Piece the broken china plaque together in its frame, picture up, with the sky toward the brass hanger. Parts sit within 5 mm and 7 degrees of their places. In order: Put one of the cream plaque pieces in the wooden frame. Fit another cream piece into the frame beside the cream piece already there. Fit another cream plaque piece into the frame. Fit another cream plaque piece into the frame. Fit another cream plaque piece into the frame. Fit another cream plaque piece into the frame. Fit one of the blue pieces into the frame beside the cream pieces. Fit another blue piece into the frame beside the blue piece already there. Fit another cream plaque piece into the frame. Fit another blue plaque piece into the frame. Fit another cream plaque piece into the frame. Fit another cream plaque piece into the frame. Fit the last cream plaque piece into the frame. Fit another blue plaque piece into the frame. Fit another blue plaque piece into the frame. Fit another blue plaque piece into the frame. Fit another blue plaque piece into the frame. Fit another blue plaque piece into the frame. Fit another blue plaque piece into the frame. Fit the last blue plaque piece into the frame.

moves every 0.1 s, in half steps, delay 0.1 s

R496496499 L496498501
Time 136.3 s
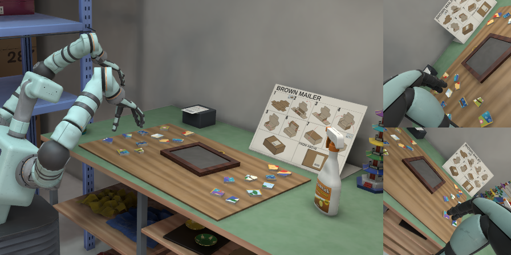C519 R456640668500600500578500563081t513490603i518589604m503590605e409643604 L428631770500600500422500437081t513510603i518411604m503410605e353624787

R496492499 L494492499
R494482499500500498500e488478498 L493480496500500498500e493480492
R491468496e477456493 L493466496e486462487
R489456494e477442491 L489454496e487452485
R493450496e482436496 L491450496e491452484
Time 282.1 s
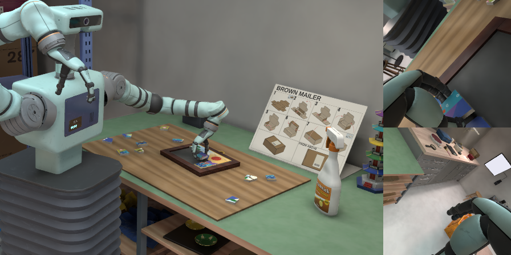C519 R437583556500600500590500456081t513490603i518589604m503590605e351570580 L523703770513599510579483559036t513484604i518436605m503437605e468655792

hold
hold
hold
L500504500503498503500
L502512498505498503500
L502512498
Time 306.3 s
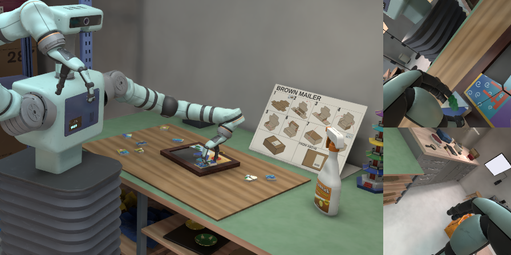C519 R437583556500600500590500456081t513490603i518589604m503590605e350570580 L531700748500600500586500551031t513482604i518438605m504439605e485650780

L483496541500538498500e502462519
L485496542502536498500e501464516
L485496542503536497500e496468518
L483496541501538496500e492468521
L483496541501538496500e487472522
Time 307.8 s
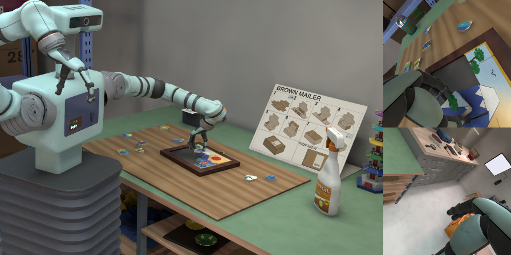C519 R437583556500600500590500456081t513490603i518589604m503590605e351570580 L521700782513599493586485451031t513482604i518438605m504439605e469639798

L485502542497536497500e454528515
L486504538498534498500e459530510
L487504534500530498500e460532506
L491506525500522498500
L493506515500514498500
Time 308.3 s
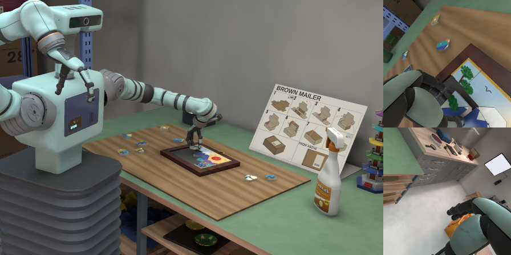C519 R437583556500600500590500456081t513490603i518589604m503590605e351570580 L517702793512598486565482426031t513482604i518438605m504439605e457647801

L497502505502508500500
hold
hold
hold
hold
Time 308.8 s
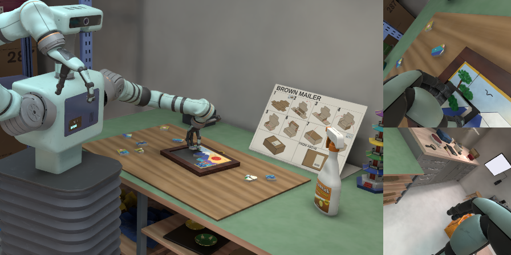C519 R437583556500600500590500456081t513490603i518589604m503590605e351570580 L516703795511598486559482422031t513482604i518438605m504439605e455650801

hold
L497496497
hold
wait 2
L500504500501498496500
L500510500504496493500
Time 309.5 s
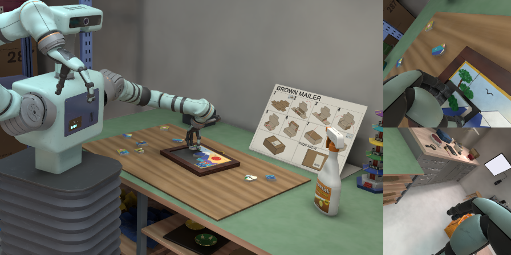C519 R437583556500600500590500456081t513490603i518589604m503590605e351570580 L516703795512598486560482422031t513482604i518438605m504439605e454650801

L500512498
L500510498
L500506500
L500502500
hold
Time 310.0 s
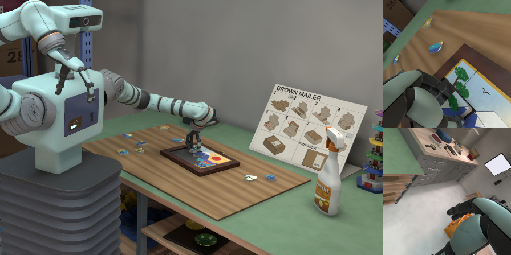C519 R437583556500600500590500456081t513490603i518589604m503590605e351570580 L517706795514598488560481422031t513482604i518438605m504439605e454653800

L500498500t501492499i499505500m500504499
Lt500497500i500502500m500501500
L500496500t500501500i500499500m500499500
Lt500501500m500498500
Lt500502500i500498500m500498500
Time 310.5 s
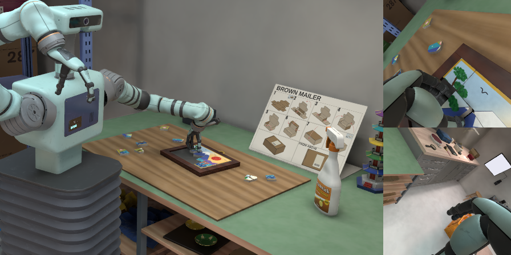C519 R437583556500600500590500456081t513490603i518589604m503590605e351570580 L517707795514598488560481422033t513483605i518438605m504439606e454654799

Li500498500m500498500
hold
Lt500501500m500498500
Lt500501500
L501496496
L504496493
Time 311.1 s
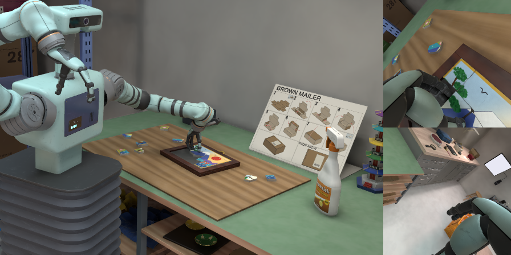C519 R437583556500600500590500456081t513490603i518589604m503590605e351570580 L517707794514598488560481422038t513485605i518435605m504435606e454653799

L504496493
L503496495
hold
hold
hold
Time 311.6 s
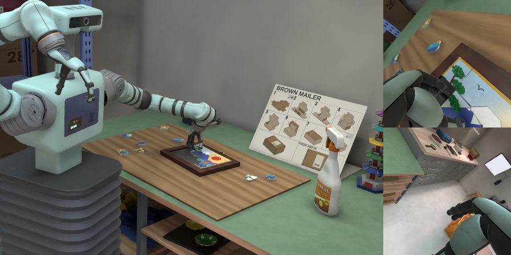C519 R437583556500600500590500456081t513490603i518589604m503590605e351570580 L518706793514598488560481422039t512486605i518435605m504435606e456653799

L498490502
L496484501
L498478500500498500500
L500476498500496500500t500503500i500498500m500498500
L503480495500490500500t500506500i500495500m500495500
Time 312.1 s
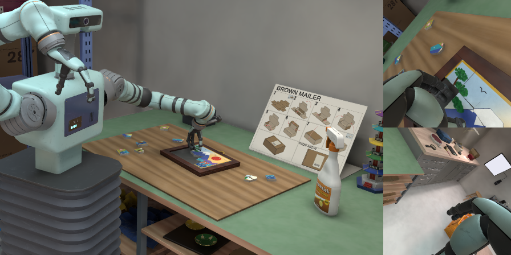C519 R437583556500600500590500456081t513490603i518589604m503590605e351570580 L518703793515598488561481423039t512486605i518435605m504435606e456651800

L508486490500482500500
L514488483500474500500
L517488479502468502500
L519490479502464502500
L519490477502462502500
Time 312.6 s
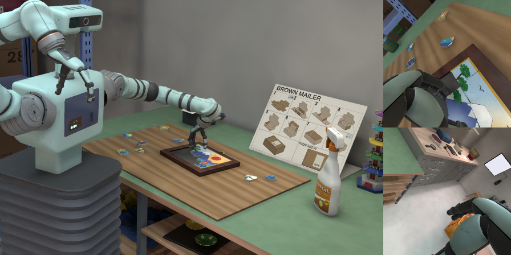C519 R437583556500600500590500456081t513490603i518589604m503590605e351570580 L522700789516598493579483442049t512491605i518430605m504430606e466642799

L519492477501462504500
L519492477501464506500
L519492477501464506500
L519494477501464506500
L519496477499464506500
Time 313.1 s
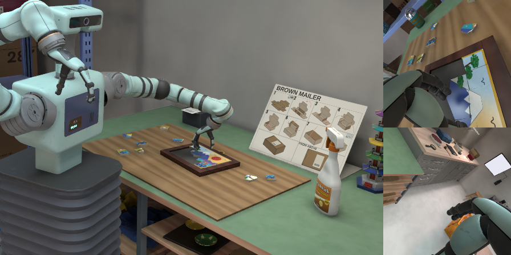C519 R437583556500600500590500456081t513490603i518589604m503590605e351570580 L528699783512599499595488470049t512491605i518430605m504430606e475638794

L519496477499464506500
L519494477499464506500
L519494477498464508500
L519496479499464506500
L519496479499464506500
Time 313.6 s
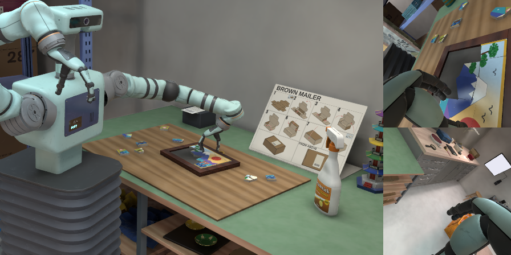C519 R437583556500600500590500456081t513490603i518589604m503590605e351570580 L534699777504600502600496508049t512491605i518430605m504430606e486638784

L519496477497464505500
L519496477497464503500
L519496479500464502500
L519498479500464502500
L519498477498462500500
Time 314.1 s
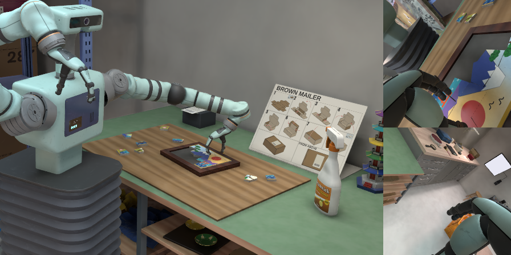C519 R437583556500600500590500456081t513490603i518589604m503590605e350570580 L539699771500600501592500539049t512491605i518430605m504430606e492639778

L519498477500462500500
L519496479500464500500
L519496477500464500500
L517498477500462498500
L517498479500462498500
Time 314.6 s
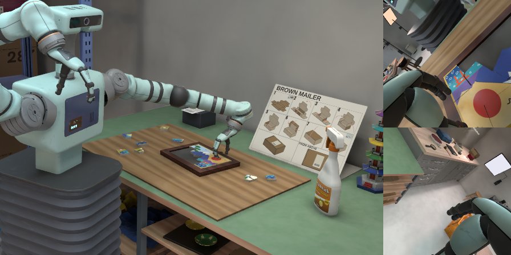C519 R437583556500600500590500456081t513490603i518589604m503590605e350570580 L546699764499600500569500572049t512491605i518430605m504430606e494640773

L518498481498464500500
L519498479498464500500e497514497
L519498477500462498500e491518504
L519498477500462498500
L517498479500464500500
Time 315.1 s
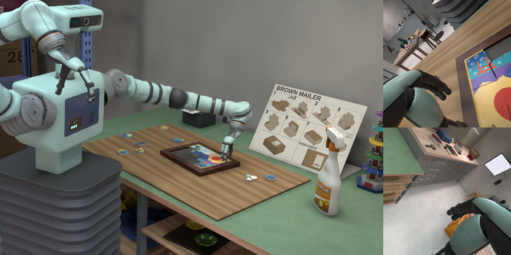C519 R437583556500600500590500456081t513490603i518589604m503590605e350569580 L551700758500600500539500592049t512491605i518430605m504430606e493643774

L517500479500464500500
L519498477498462498500
L519498477498462498500
L519498479500464500500
L519500479500464500500
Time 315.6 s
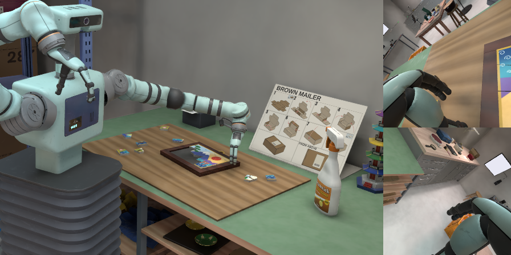C519 R437583556500600500590500456081t513490603i518589604m503590605e350569580 L557700753500600500508500600049t512491605i518430605m504430606e491644776

L517500477500462498500
L517498477500462498500
L519498479498462500500
L519500479498464500500
L517502477500464498500
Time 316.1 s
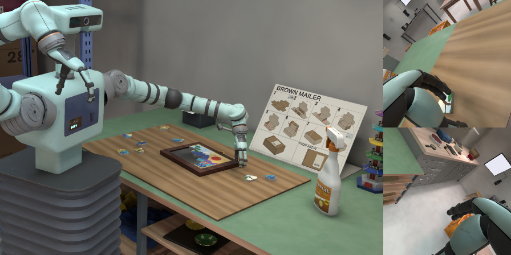C519 R437583556500600500590500456081t513490603i518589604m503590605e350569580 L563701746499600500469500595049t512491605i518430605m504430606e488645779

L519500477500462498500
L519500479498462500500
L519502479498464500500
L519502477500464498500
L517502477500464498500
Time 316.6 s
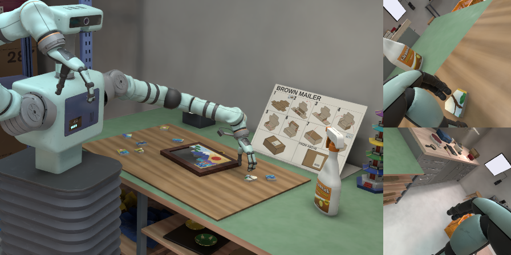C519 R437583556500600500590500456081t513490603i518589604m503590605e350569580 L569702740500600500437500578049t512491605i518430605m504430606e488644780

L515504479500466500500
L514504483500470500500e509490494
L511504488500478498500
L506504493500486498500
L501500496
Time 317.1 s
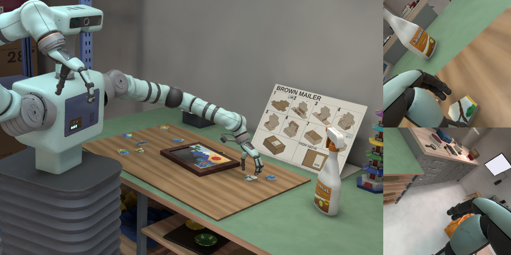C519 R437583556500600500590500456081t513490603i518589604m503590605e351570580 L572704736500600500421500561049t512491605i518430605m504430606e490643779

L498498500500498500500
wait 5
L498498502
hold
hold
hold
L500510500
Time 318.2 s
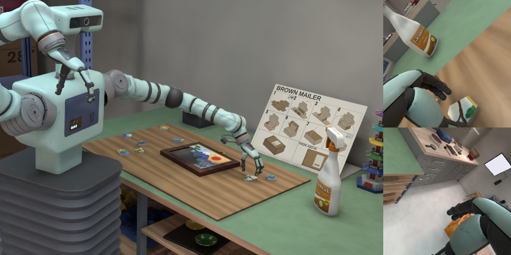C519 R437583556500600500590500456081t513490603i518589604m503590605e350570580 L572705735500600500420500560049t512491605i518430605m504430606e490643778

L500524500
L500526500
L500520502t500496500i500503500m500503500
L498512502t500494500i500509500m500509500
L498504500i500511500m500510500
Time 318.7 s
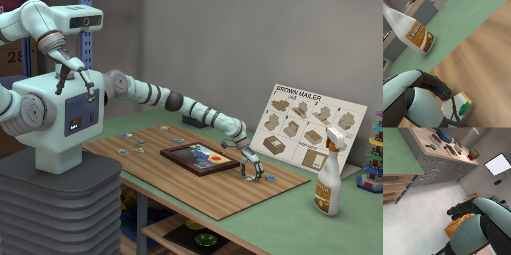C519 R437583556500600500590500456081t513490603i518589604m503590605e350570580 L573711736500600500420500560046t512490605i518431605m504431606e490647776

Lt500495500i500505500m500506500
Lt500499500m500501499
Lt500494499i500501500m500502499
Lt501490499i500504499m500503499
L498496502t501488498i500506499m500505499
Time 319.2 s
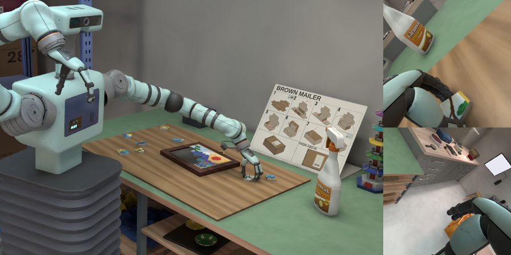C519 R437583556500600500590500456081t513490603i518589604m503590605e351570580 L573711735500600500420500560038t513487605i518439605m504436606e490647776

L496484501
L495474503500502500500t500488499i499506499m500507499
L488472510500510500500
L480474518500516500500
L469478528500524500500
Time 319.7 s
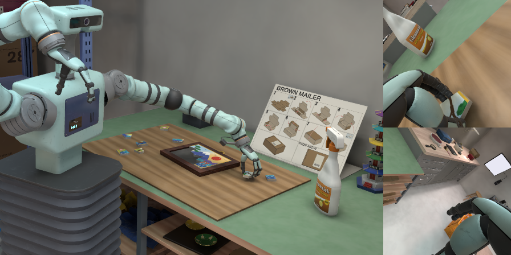C519 R437583556500600500590500456081t513490603i518589604m503590605e350570580 L571706738500600500424500565036t513486605i517440605m503436606e488644780

L462480537500532500500
L458482542500536500500
L456486544500538502500
L454488543500538502500
L456488544500538500500
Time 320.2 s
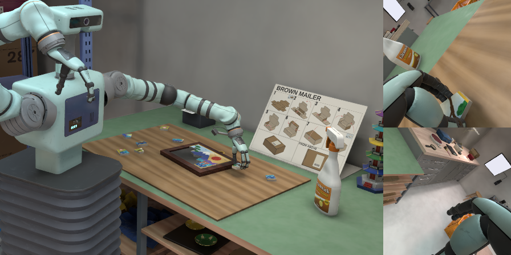C519 R437583556500600500590500456081t513490603i518589604m503590605e351570580 L560703749500600500449500586036t513486605i517440605m503436606e482642788

L456490544500538502500
L454492545500538502500
L454492545500540500500
L456492544500538500500
L456492544500538502500t499488498i500506499
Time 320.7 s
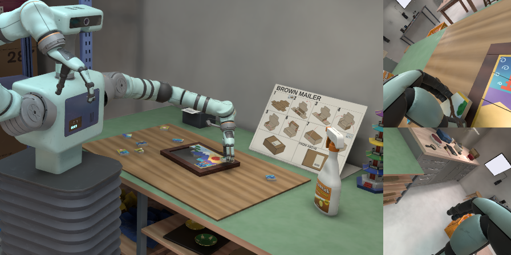C519 R437583556500600500590500456081t513490603i518589604m503590605e351570580 L548701761501600500484500599036t513486605i517440605m503436606e477641792

L454494543500538502500
L454494543502538502500
L456494546502538502500
L456494546502538500500
L454496543502538500500
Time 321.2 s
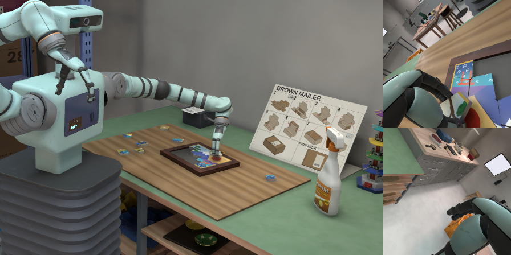C519 R437583556500600500590500456081t513490603i518589604m503590605e351570580 L537700772500600500517500599036t512486605i517440605m503436606e475639794

L454496543504538501500e490480510
L454496543506538499500
L454496541509538498500
L455498539509536496500
L457498540509536496500
